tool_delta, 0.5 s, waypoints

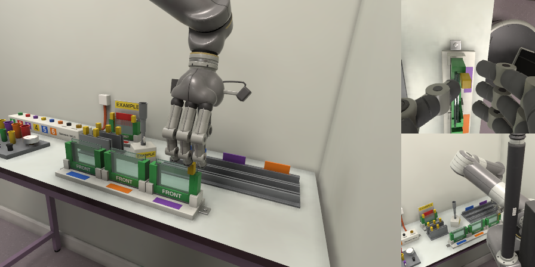R -5 190 463, -6 99 -14, -37 -15 -92, 19, tips 0 -22 175, 30 18 177, 0 20 179, -30 17 177. Camera 328, 2 30 95, 100 -7 0

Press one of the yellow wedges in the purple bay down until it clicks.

R501526506503500499502t500499500i500502501m500501499r500503501
